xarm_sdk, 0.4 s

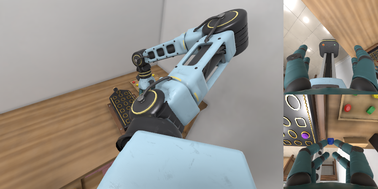R 115 -507 102, -27 24 -93, -68 -73 1, 13, tips 18 -15 130, 19 15 131, -19 12 130, -19 -11 130. L 445 -37 347, 0 0 -100, 0 -100 0, 112, tips 19 66 131, 19 -66 131, -19 -66 131, -19 66 131. Base. Head -77 44. Camera 70 -82 564, 15 -70 -70, -98 -22 0
right.set_servo_cartesian([115.4, -507.1, 101.5, 179.4, 21.4, -43.3])
right.set_gripper_position(101)
right.move_thumb(18.3, -14.6, 130.2)
right.move_index(18.6, 15.0, 130.5)
right.move_middle(-18.6, 11.6, 129.9)
right.move_ring(-18.6, -11.1, 129.8)
left.set_servo_cartesian([445.3, -37.1, 347.3, -179.8, 0.1, 0.0])
left.set_gripper_position(850)
left.move_thumb(18.6, 66.1, 131.0)
left.move_index(18.6, -66.1, 131.0)
left.move_middle(-18.6, -66.1, 131.0)
left.move_ring(-18.6, 66.1, 131.0)
base.move(0.0, 0.0, 0.0)
head.move(-77.4, 44.4)

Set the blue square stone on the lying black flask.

right.set_servo_cartesian([142.2, -427.9, 91.6, 180.1, 21.7, -47.6])
right.set_gripper_position(0)
right.move_thumb(18.3, -13.1, 129.8)
right.move_index(18.6, 12.9, 129.8)
right.move_middle(-18.6, 11.3, 129.8)
right.move_ring(-18.6, -10.9, 129.7)
left.set_servo_cartesian([445.2, -37.0, 347.5, -179.9, 0.0, 0.0])
head.move(-77.3, 44.4)
